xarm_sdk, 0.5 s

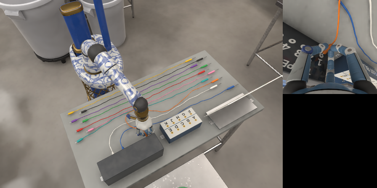R 671 73 932, 18 0 -98, -13 99 -2, 5, tips 0 -13 146, 5 7 144, -5 7 144. Base. Camera 1084 -131 2007, -51 24 -83, 47 88 -4
arm.set_servo_cartesian([670.9, 72.8, 932.0, -178.9, 10.1, -172.5])
arm.set_gripper_position(30)
arm.move_thumb(0.0, -13.1, 145.7)
arm.move_index(5.4, 7.4, 143.8)
arm.move_middle(-5.5, 7.4, 143.6)
base.move(0.0, 0.0, 0.0)

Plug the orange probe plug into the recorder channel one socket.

arm.set_servo_cartesian([679.4, 73.1, 932.4, -178.8, 10.7, -172.5])
arm.set_gripper_position(104)
arm.move_thumb(0.0, 10.3, 131.5)
arm.move_index(-17.6, -10.6, 122.8)
arm.move_middle(15.9, -9.0, 124.4)
